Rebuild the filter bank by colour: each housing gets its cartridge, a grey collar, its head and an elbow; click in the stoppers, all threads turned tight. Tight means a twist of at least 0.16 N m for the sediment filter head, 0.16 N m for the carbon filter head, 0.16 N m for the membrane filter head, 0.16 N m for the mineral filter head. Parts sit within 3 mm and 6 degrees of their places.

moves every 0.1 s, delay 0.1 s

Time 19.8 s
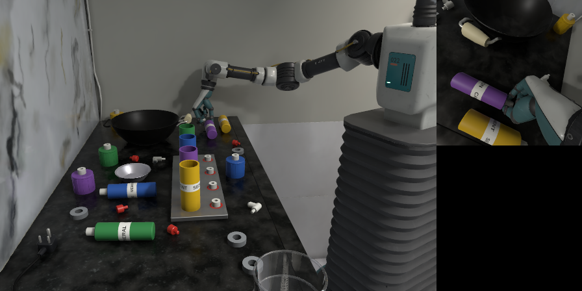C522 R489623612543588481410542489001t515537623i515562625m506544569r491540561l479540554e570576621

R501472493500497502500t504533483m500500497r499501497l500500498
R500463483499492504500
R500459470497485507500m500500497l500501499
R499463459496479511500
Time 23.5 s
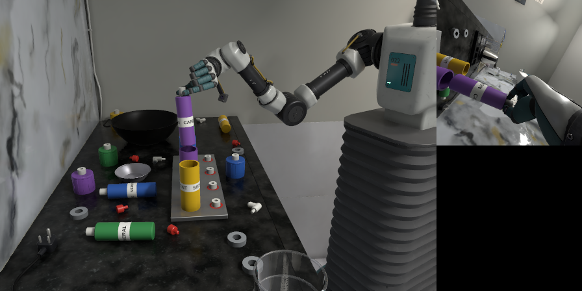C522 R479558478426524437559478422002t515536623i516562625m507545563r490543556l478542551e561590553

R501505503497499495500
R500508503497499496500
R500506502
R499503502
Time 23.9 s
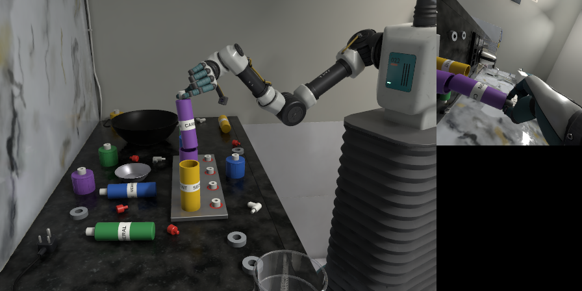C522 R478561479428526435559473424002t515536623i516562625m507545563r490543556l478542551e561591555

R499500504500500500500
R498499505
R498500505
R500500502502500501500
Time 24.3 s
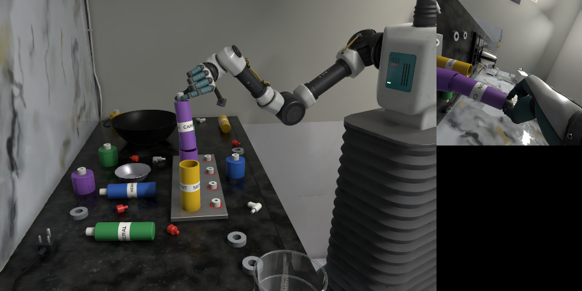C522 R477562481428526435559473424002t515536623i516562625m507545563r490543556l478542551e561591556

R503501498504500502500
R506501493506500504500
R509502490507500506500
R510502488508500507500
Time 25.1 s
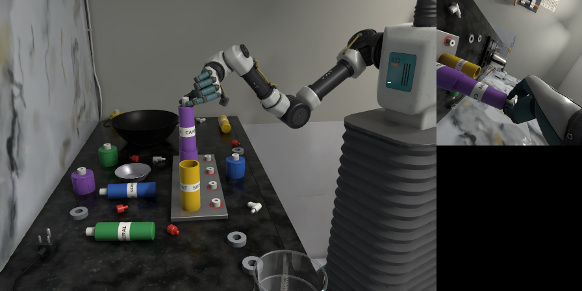C522 R481564475425526439561492421002t514537623i516562625m507545563r490543556l478542551e564592549

hold
R500505500
hold
hold
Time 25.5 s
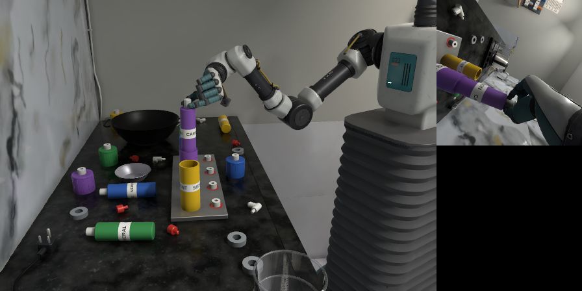C522 R482565474424526440561495421002t514537623i516562625m507545563r490543556l478542551e565592547

hold
R501516499
R501528499
R501537500t509533483
R500537501
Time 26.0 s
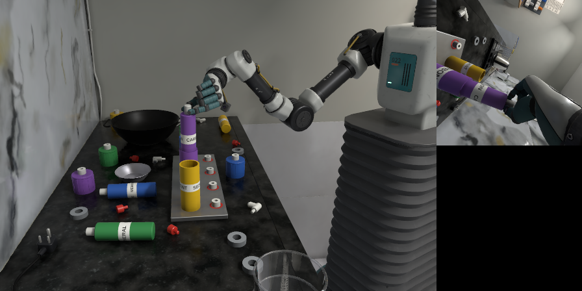C522 R482570474424526440561495421001t513537623i516562625m507545563r490543556l478542551e566594548

R500536501
R500534500
R501532500
R501529500
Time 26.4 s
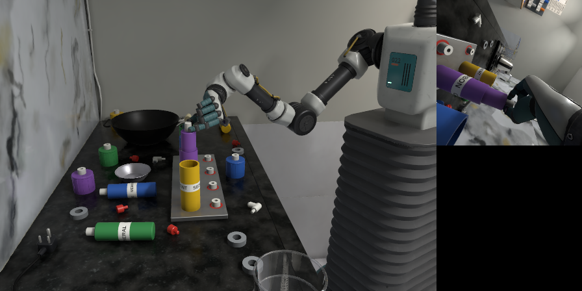C522 R482582474424526440561495421002t514537623i516562625m507545563r490543556l478542551e569598550

R501528500
R501527500
R501525500
R502523500
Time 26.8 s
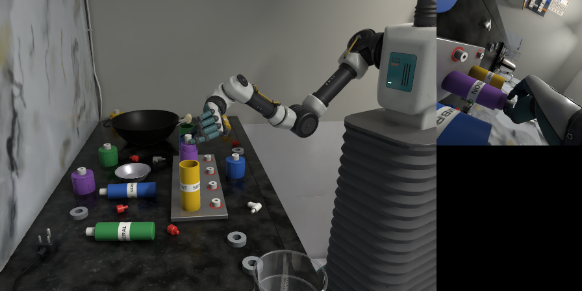C522 R482590474424526440561495421002t514537623i516562625m507545563r490543556l478542551e571601551

R502518500501500499500
hold
R501511500t507534482i507465482
R501507500
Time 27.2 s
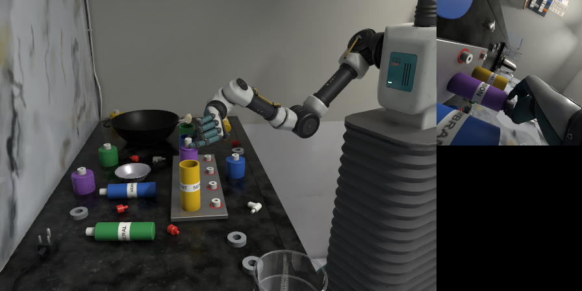C522 R482592474424524440561495421002t512536623i515562625m507545563r490543556l478542551e572602552

R501503500
R501500500
R502499500
hold
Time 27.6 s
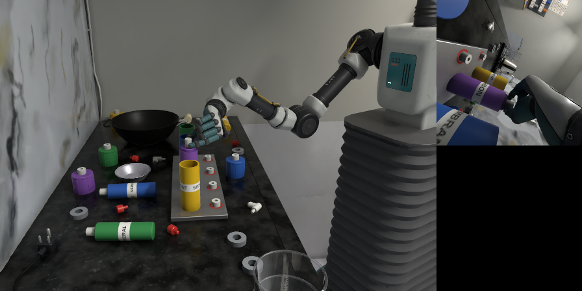C522 R482592474424526440561495421002t513537623i515562625m507545563r490543556l478542551e572601551

hold
R502500500t504527488i505473488
Rt501509497i501490497
R501499500t500499500i500501500
R502497500t500497500i500503500
R506492503t500496500i500505500
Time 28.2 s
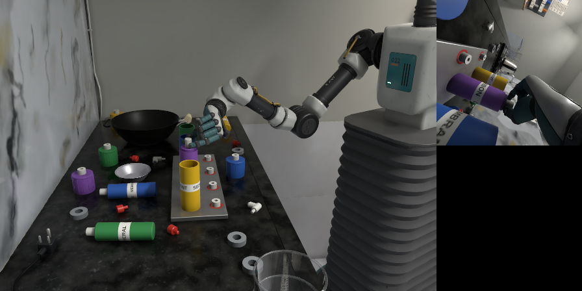C522 R482592474425527440561495421005t513534624i515564625m507545563r490543556l478542551e572601551

R511486508501500499500t501490500i500507500m500500502r500498503l500498504
R517480520503502494500t502491500i500505500m500498507r500497504l500499503
R521478532505505488500t502495500i500500501m500499509r500498506l501498505
R524484544509507480500i500498500l501499503
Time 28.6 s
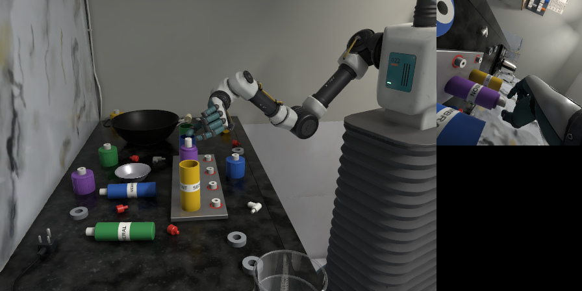C522 R486587480425533442559494420016t514525624i515571625m507543568r490541559l478540554e573603554

R525492553512509473500t500492501i500506500r500500502
R525501558513510470500t500485501i500514500m500500502r500500502l500500502
R524507557513511470500r500500502
R524513556513510470500i500508500r500500502l500500502
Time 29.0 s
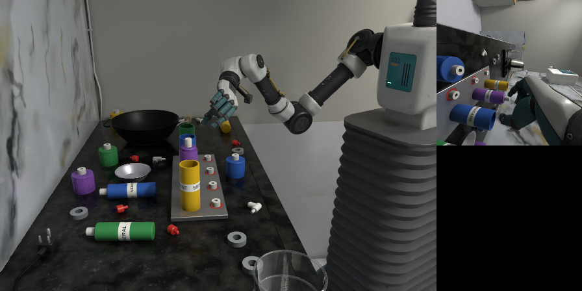C522 R496586502436565459545489412031t515515625i515579626m507543573r490540563l478539557e570603567

R524517556513510470500r500500502
R522521554513510470500m500500501r500500502l501500502
R521525553513510471500
R521529552512509472500
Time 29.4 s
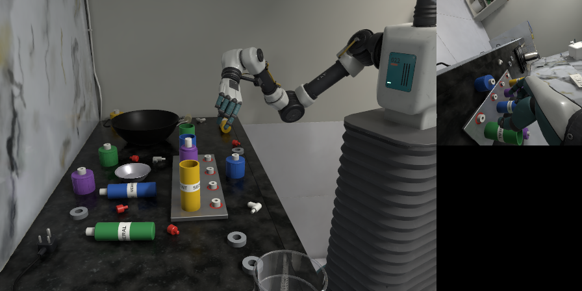C522 R505595525464591481528491404038t515510625i515584626m507543574r490540566l479539559e568598587

R519532548511509475500
R516533541509507478500
R513531530507505483500
R508526518505503490500
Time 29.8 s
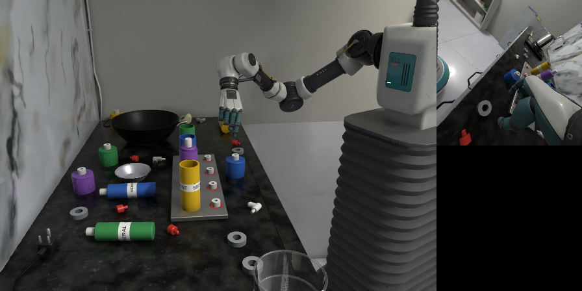C522 R513608544494600497515498401038t515510625i515584626m507543574r490540566l479539560e571593604

R505520508
R502511501
R501504500500500500500
R501499499
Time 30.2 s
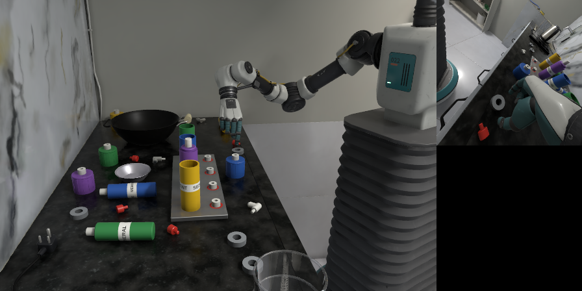C522 R514616547500600501513501401038t515510625i515584626m507543574r490540566l479539560e573594607

hold
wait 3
R500498499
hold
hold
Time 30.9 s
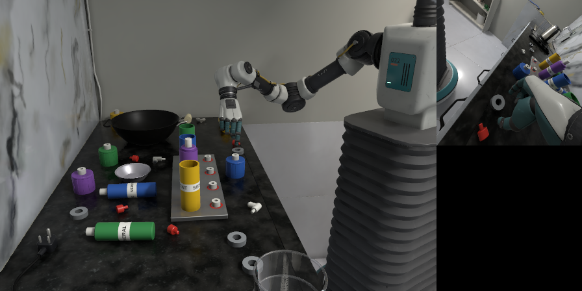C522 R514616547500600500513500401038t515510625i515584626m507543574r490540566l479539560e573594606

hold
R504504498
R507509496t500504500i500495500m500500499r500500499l500500499
R509516494t500503500i500497500m499500500r499500500l500499500
R508518495t500505500i500495500m500500499r500500499l500500499
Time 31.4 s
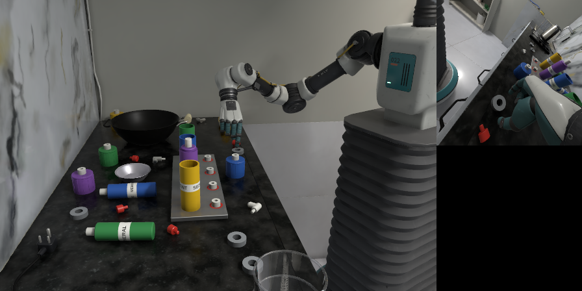C522 R515618547500600500513500401037t515511625i515583626m507543574r490540566l479539560e574595606

R506517496i500496500m500500501r500500501l500500501
R503513498t500503500i500495500
R502507499t500503500i500495500
Rt500504500i500495500
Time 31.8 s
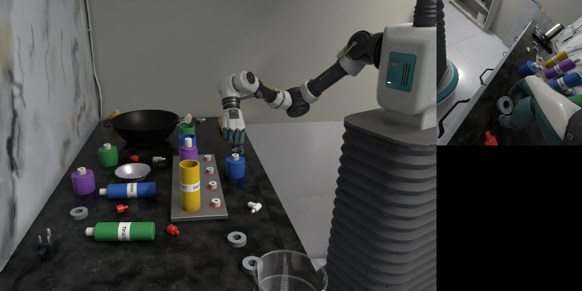C522 R517625545500600500513500401030t515515625i515577626m506543575r490540566l479539560e577599605

Rt500505500i500495500
Rt500505500i500494500
Rt500505500i500494500
Rt500505500i500493500
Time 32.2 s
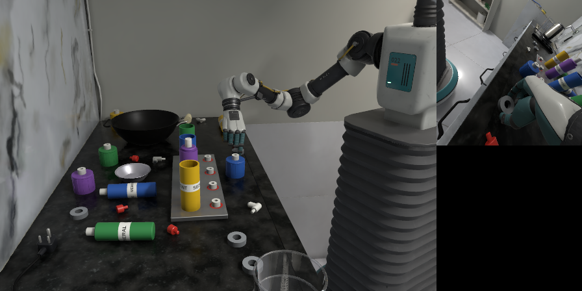C522 R517626545500600500513500401023t515520625i515574626m506543575r490540567l479539560e578599605

Rt500502499i500495499m500500499r500500499l500500499
Rt500507498i501489497m500500498r500500498l500500498
Rt501513497i502484496m500500497r500500497l501500497
Rt501515497m500500497r500500497
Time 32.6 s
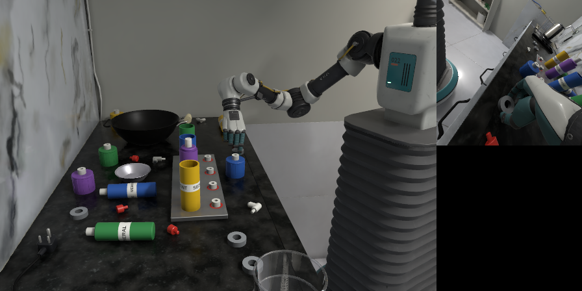C522 R517626545500600500513500401020t515521624i515571625m506543573r490540565l479539559e578599605

R501499500m500500497r500500497l501501497
Rt501515497m500500497r500500497
Rm500500497r500500497l500500498
Rm500500497r500500497l500500498
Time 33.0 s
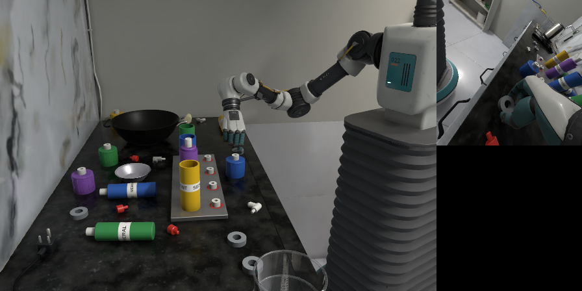C522 R517626545500600500513500401020t515522624i515571625m507543569r490540561l479540555e578599605

hold
Ri502485497m500500497r500501497l500501498
R501498500
R501491500m500500497l500501498
R500481499500501501500m500501498r500501498
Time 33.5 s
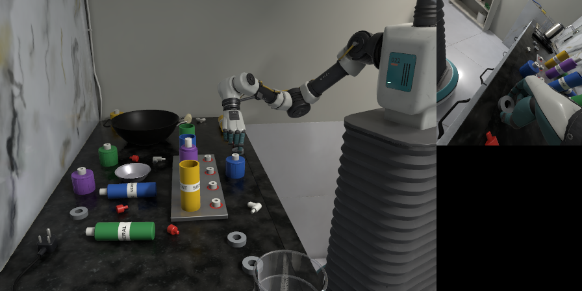C522 R517626545500600500513500401020t515522624i515571625m507543565r490541558l479540553e578599605

R498469493499502501500
R494462486498503501500
R487461472497506500500m500501499r499502499l500501499
R480465459496509500500
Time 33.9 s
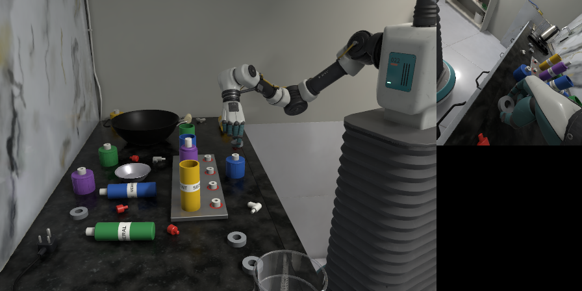C522 R516616543499600499511499401020t515522624i515571625m507544563r490542556l478541551e574596604

R476468450495510500500
R476470450496510501500
R475469450495511502500
R476469451495511502500
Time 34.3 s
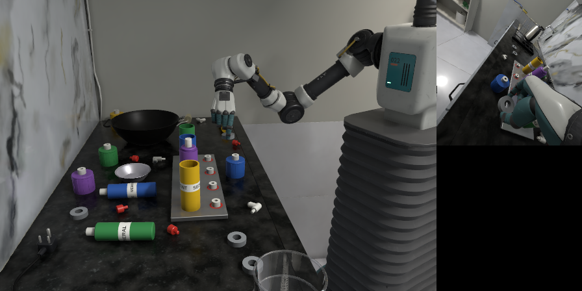C522 R507603525499600493498493400021t515522624i515571625m506545563r490543555l478542550e566598580

R476469451495511502500
R476469450495511501500
R476470450495511501500
R475470451495511502500
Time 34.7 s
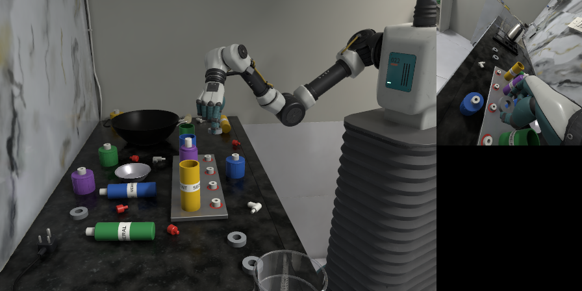C522 R497591505497599486483486402021t515522624i515571625m506545563r490543555l478542550e561592557

R476470452495511502500
R476471452495511502500
R479480457496510502500
R483491465496508502500
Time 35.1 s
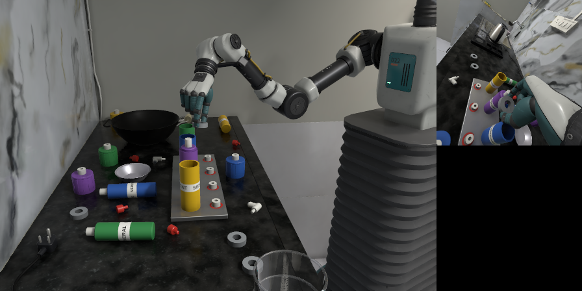C522 R487580485494598480470480407021t515522624i515571625m506545563r490543555l478542550e559579539

R490504479497505502500
R495511492498503501500
R499510499
hold
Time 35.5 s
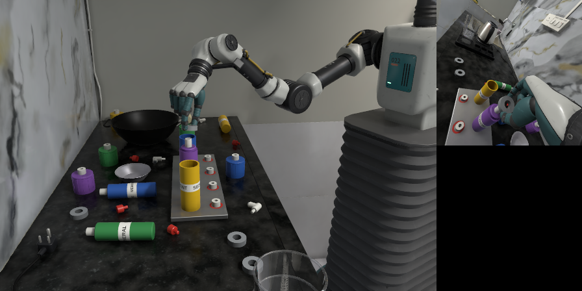C522 R482580475491597477463476410021t515522624i515571625m506545563r490543555l478542550e560574533

R501499500500500501500
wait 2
R502498500
hold
R502500500501500501500
R502503500502501503500
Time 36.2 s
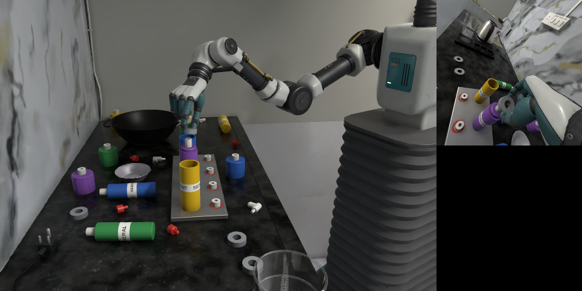C522 R482581475491597477463475411021t515522624i515571625m507545563r490543555l478542550e560575533

R503505499502501504500
R503505500
R502503499
R500502498
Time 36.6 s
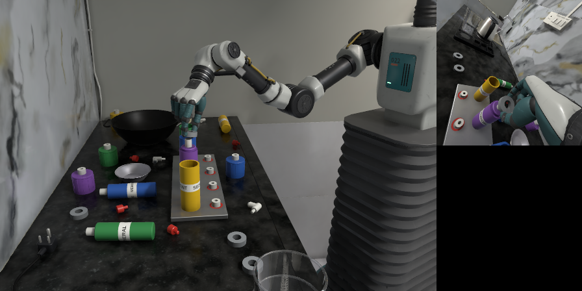C522 R482584475487597479463476410021t515522624i515571625m506545563r490543555l478542550e562578532

R500501497
R500499496
R500499496503500499500
R500500495508500496500
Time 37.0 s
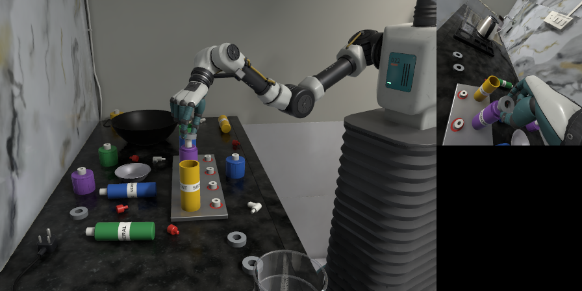C522 R482585474487597479463476410021t515522624i515571625m506545563r490543555l478542550e562577532

R500501496512500495500
R500502496514500494500
R501504498512500495500
R502504499509500497500
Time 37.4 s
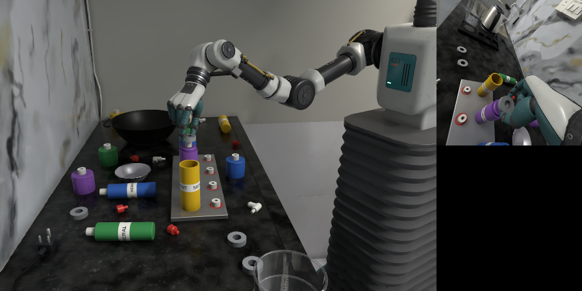C522 R481586473493600493462491408021t515522624i515571625m506545563r490543555l478542550e560568527

R502506501505500499500
R502505500
R501506500
R501505500
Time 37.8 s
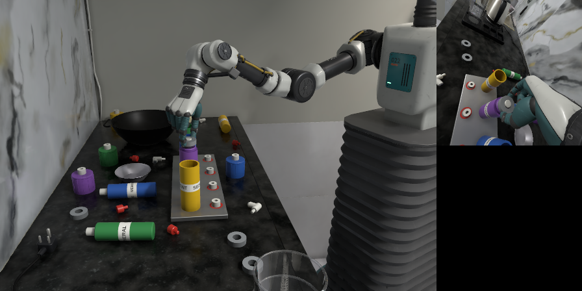C522 R481589473496600502462500408021t515522624i515571625m506545563r490543555l478542550e560564525

hold
hold
R502499500
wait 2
Rt501508499i501493499
R502498500t500499500i500499500
R502497500t500498500i500502500
R502496500t500496500i500504500
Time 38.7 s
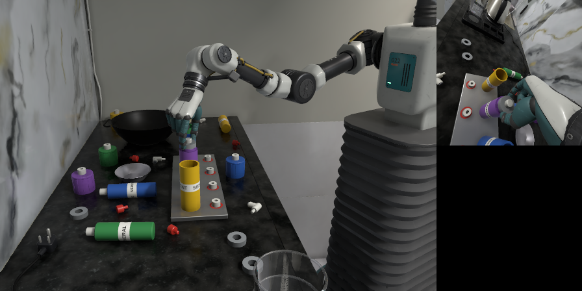C522 R481590473496600502462500408022t515521624i515572626m506545563r490543555l478542550e560564526

R501489501500501500500t500491500i500510500m500499503r500499502l500499501
R500483505500502500500t500492500m500499506r501496504l501498505
R494482519500507499500t500495500i500505500r500499505l500498504
R487488535500512498500t500499500m500500506r500499503l501499505
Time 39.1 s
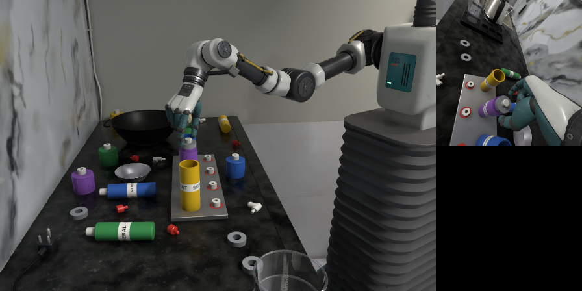C522 R481586475496600502460500408035t515513625i514581626m507544567r490541558l478540553e560563526

R480496550501517498500i500499500m500500505r500501504l501499504
R477501558501520497500t500495500i500505500m500500505r500500504l501499504
R476504561500522497500t500489500i500510500l500500502
R475503561500522497500r500500502l500500501
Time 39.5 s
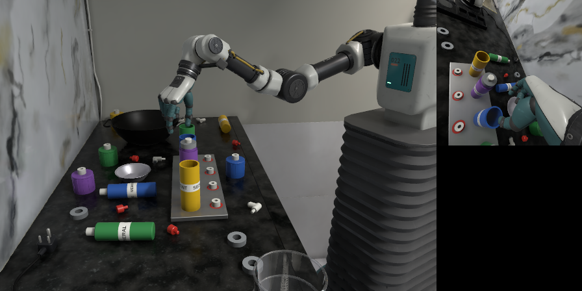C522 R472586495501600503439503421039t515510625i514584626m506544573r490541564l479539559e556566534

R476504561501522498500l500500501
R477503559501522498500r500499501
R479503554501520498500r500499501
R482502547500517498500
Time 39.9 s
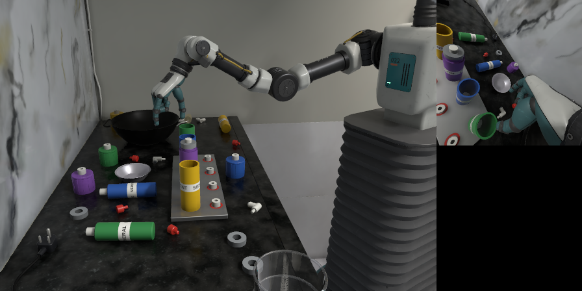C522 R462588519505600502418506443051t515501624i514591626m506544574r490541565l478539560e551567545

R487501534500512499500
R493501523501508499500
R497499511501504500500
hold
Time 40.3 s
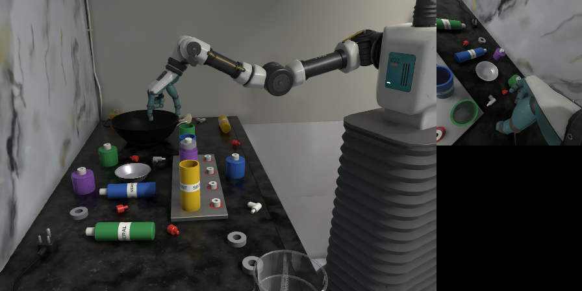C522 R456589532508600502410508456051t514501624i514591626m506544574r490540566l478539560e549564552

hold
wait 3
R503498500
hold
hold
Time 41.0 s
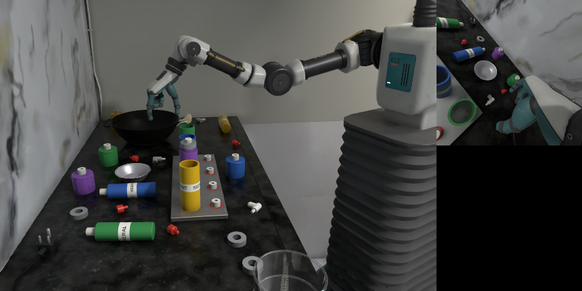C522 R456589532507600502410507457051t515501624i514591626m506544574r490540566l478539560e548564552

hold
B502500502
B507501507
B514503514
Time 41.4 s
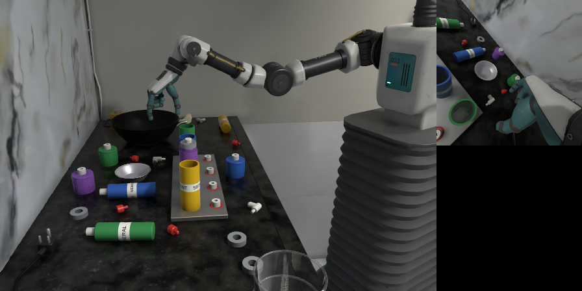C522 R456589531507600502410507456051t515501624i514591626m506544574r490540566l478539560e548564552

B522505521
B529507528
B535508534
B540509539
